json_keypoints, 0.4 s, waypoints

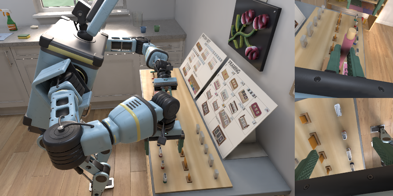R 411 -438 958, 0 1 -100, -100 1 0, 110. L 472 -166 989, 0 -91 -41, -100 0 0, 15. Base. Camera 318 -989 1559, 6 83 -55, 100 -9 -2
{"right": {"points": [411.2, -439.4, 1078.3, 475.7, -438.8, 958.0, 345.7, -437.3, 958.5]}, "left": {"points": [472.2, -56.4, 1038.9, 454.6, -165.6, 989.2, 489.3, -165.7, 989.2]}, "base": [0.0, 0.0, 0.000]}

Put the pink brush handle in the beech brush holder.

{"right": {"points": [411.1, -439.4, 1078.0, 475.6, -438.7, 957.7, 345.6, -437.2, 958.2]}, "left": {"points": [468.7, -57.1, 1015.4, 459.2, -166.0, 964.9, 479.2, -165.8, 964.7]}, "base": [-0.7, 0.4, 0.000]}
